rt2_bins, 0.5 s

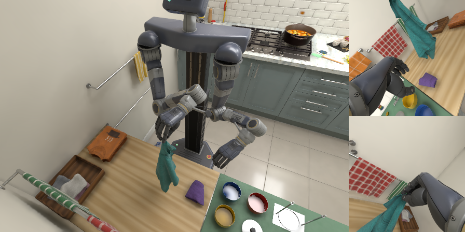R 497 82 1297, 58 -21 -79, 74 -27 62, 0, tips 15 39 125, 23 50 126, 4 48 125, -13 47 122, -28 49 109. L 373 312 1083, 21 -15 -97, -79 56 -26, 47, tips 15 -16 125, 21 -78 125, 4 -78 125, -13 -78 122, -28 -80 109. Base. Camera 829 331 1899, -58 -33 -75, -44 90 -6

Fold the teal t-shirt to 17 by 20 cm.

0 128 128 128 128 128 128 255 128 128 128 128 128 128 128 128 128 128 128 128 128 128 128 128 128 128 128 128 128 130 128 128 128 128 128 128 128 128 128 128 128 128 128 128 128 128 128 128
